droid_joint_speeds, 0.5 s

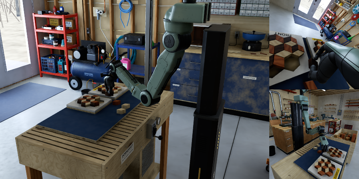R joints 23 20 98 -12 -83 19, 639 -263 92, 1 1 -100, 72 -70 0, 13, tips 23 33 129, 23 77 131, 8 54 76, -14 52 67. Torso joints 750. Base. Camera -304 1361 827, 39 -85 -36, -91 -41 0

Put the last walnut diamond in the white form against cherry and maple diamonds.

[-0.46, 0.29, -0.47, -0.72, -0.46, 1.43, 1.00, 0.000, 0.000, 0.000, 0.000, 0.000, 0.000, 0.000, 0.000, 0.000, 0.000, 0.000, 0.000, 0.000, 0.000, 0.000, 0.000]
